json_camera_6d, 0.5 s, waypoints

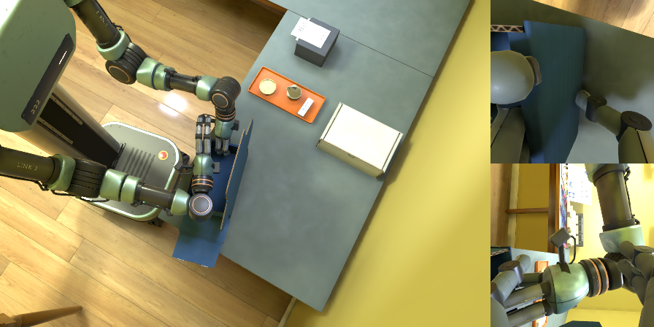R -115 -97 1119, 3 -93 36, -1 -36 -93, 99, tips 0 -56 147, 12 60 147, -12 60 147. L -65 -50 1235, -4 63 78, 25 -75 62, 4, tips 0 11 143, 12 -10 145, -12 -10 145. Base. Camera 1198, -1 -28 -96
{"right": {"position": [-0.115, -0.097, 1.119], "rotation": [-1.000, -0.020, 0.018, -0.010, -0.360, -0.933], "gripper": 0.099, "thumb": [0.000, -0.056, 0.147], "index": [0.012, 0.060, 0.147], "middle": [-0.012, 0.060, 0.147]}, "left": {"position": [-0.065, -0.050, 1.235], "rotation": [-0.967, -0.223, 0.125, 0.251, -0.746, 0.616], "gripper": 0.004, "thumb": [0.000, 0.011, 0.143], "index": [0.012, -0.010, 0.145], "middle": [-0.012, -0.010, 0.145]}, "base": [0.000, 0.000, 0.000]}

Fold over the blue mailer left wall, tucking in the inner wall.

{"right": {"position": [-0.117, -0.091, 1.130], "rotation": [-1.000, -0.024, 0.011, -0.001, -0.367, -0.930], "gripper": 0.114, "thumb": [0.000, -0.070, 0.144], "index": [0.012, 0.060, 0.147], "middle": [-0.012, 0.061, 0.147]}, "left": {"position": [-0.065, -0.049, 1.235], "rotation": [-0.967, -0.222, 0.125, 0.251, -0.745, 0.618], "gripper": 0.000, "thumb": [0.000, -0.007, 0.134], "index": [0.012, 0.004, 0.139], "middle": [-0.012, 0.005, 0.138]}, "base": [0.000, 0.000, 0.000]}
